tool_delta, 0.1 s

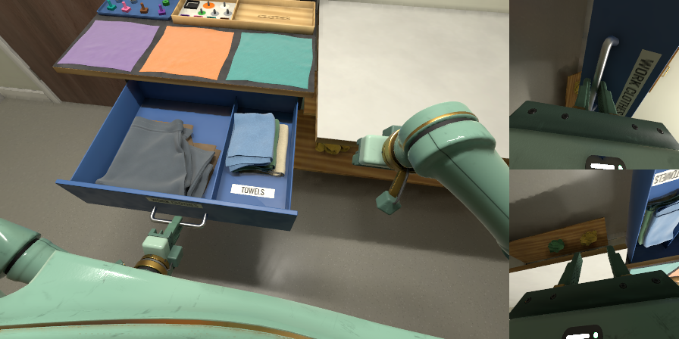R 238 422 261, 7 90 42, -99 0 16, 46. L -200 616 189, 13 47 87, 7 -88 47, 15. Base. Head 11 60. Camera 1305, 0 87 50, 100 0 0

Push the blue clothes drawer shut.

R500500500 L500500500500500500495 E499500
